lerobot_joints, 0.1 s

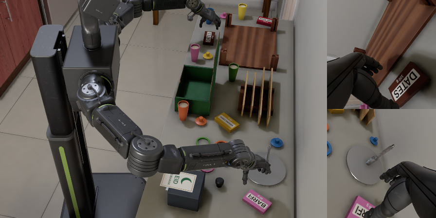R joints 97 60 -110 80 107 -40 -31, 610 -345 99, 9 -10 -99, 76 65 0, 70, tips 13 -2 105, 18 80 107, 3 81 105, -10 82 102, -23 81 89. L joints 48 75 -48 65 80 -45 -30, 539 629 83, 6 34 -94, -99 17 0, 72, tips 13 3 104, 18 -82 106, 3 -82 105, -10 -83 102, -23 -80 90. Torso joints 709. Base. Camera 305 -1253 1257, 0 73 -68, 100 0 0
{"right_j1.pos": 96.7, "right_j2.pos": 60.2, "right_j3.pos": -109.9, "right_j4.pos": 80.0, "right_j5.pos": 106.9, "right_j6.pos": -39.7, "right_j7.pos": -30.6, "right_grip.pos": 87, "right_thumb_x.pos": 12.7, "right_thumb_y.pos": -2.0, "right_thumb_z.pos": 104.6, "right_index_x.pos": 17.6, "right_index_y.pos": 80.0, "right_index_z.pos": 106.9, "right_middle_x.pos": 3.4, "right_middle_y.pos": 81.2, "right_middle_z.pos": 105.2, "right_ring_x.pos": -10.4, "right_ring_y.pos": 81.6, "right_ring_z.pos": 102.2, "right_little_x.pos": -23.5, "right_little_y.pos": 81.1, "right_little_z.pos": 89.3, "left_j1.pos": 47.6, "left_j2.pos": 75.1, "left_j3.pos": -47.5, "left_j4.pos": 64.9, "left_j5.pos": 79.7, "left_j6.pos": -45.2, "left_j7.pos": -29.8, "left_grip.pos": 90, "left_thumb_x.pos": 12.7, "left_thumb_y.pos": 2.9, "left_thumb_z.pos": 104.3, "left_index_x.pos": 17.6, "left_index_y.pos": -81.8, "left_index_z.pos": 105.7, "left_middle_x.pos": 3.4, "left_middle_y.pos": -82.1, "left_middle_z.pos": 105.2, "left_ring_x.pos": -10.4, "left_ring_y.pos": -82.7, "left_ring_z.pos": 102.2, "left_little_x.pos": -22.7, "left_little_y.pos": -80.2, "left_little_z.pos": 89.6, "t1.pos": 709.0, "forward.pos": 0.0, "left.pos": 0.0, "turn_left.pos": 0.0}

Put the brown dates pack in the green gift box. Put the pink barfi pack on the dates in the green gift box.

{"right_j1.pos": 90.6, "right_j2.pos": 58.5, "right_j3.pos": -104.3, "right_j4.pos": 68.6, "right_j5.pos": 116.5, "right_j6.pos": -43.5, "right_j7.pos": -50.7, "right_grip.pos": 80, "right_thumb_x.pos": 12.7, "right_thumb_y.pos": -3.0, "right_thumb_z.pos": 104.5, "right_index_x.pos": 17.6, "right_index_y.pos": 83.0, "right_index_z.pos": 104.9, "right_middle_x.pos": 2.4, "right_middle_y.pos": 81.2, "right_middle_z.pos": 105.2, "right_ring_x.pos": -10.5, "right_ring_y.pos": 81.4, "right_ring_z.pos": 102.2, "right_little_x.pos": -23.7, "right_little_y.pos": 82.4, "right_little_z.pos": 89.2, "left_j1.pos": 47.6, "left_j2.pos": 75.1, "left_j3.pos": -47.5, "left_j4.pos": 65.0, "left_j5.pos": 79.8, "left_j6.pos": -45.1, "left_j7.pos": -29.8, "left_grip.pos": 90, "left_thumb_x.pos": 12.8, "left_thumb_y.pos": 3.2, "left_thumb_z.pos": 104.2, "left_index_x.pos": 17.6, "left_index_y.pos": -81.8, "left_index_z.pos": 105.7, "left_middle_x.pos": 3.4, "left_middle_y.pos": -82.3, "left_middle_z.pos": 105.2, "left_ring_x.pos": -10.5, "left_ring_y.pos": -82.5, "left_ring_z.pos": 102.2, "left_little_x.pos": -23.6, "left_little_y.pos": -82.0, "left_little_z.pos": 88.4, "t1.pos": 709.0, "forward.pos": -0.1, "left.pos": 0.0, "turn_left.pos": 0.0}
